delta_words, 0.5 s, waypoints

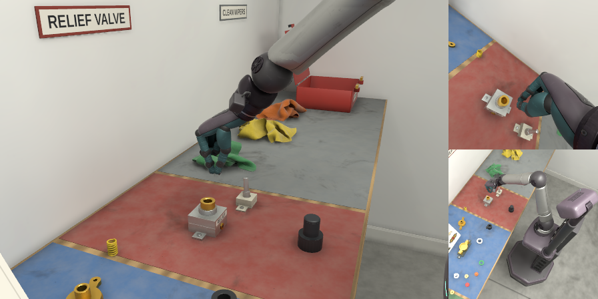R -21 326 756, 0 100 0, -91 0 42, 0, tips 15 40 125, 17 51 126, 7 44 69, -10 41 61, -22 40 55. Camera 461, 0 35 94, 100 0 0

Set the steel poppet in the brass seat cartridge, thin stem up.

R right 71 down 51 away 103 tipnear 12 tipright 2 open 18t500485500i498518501m500500506r500499504l501499504
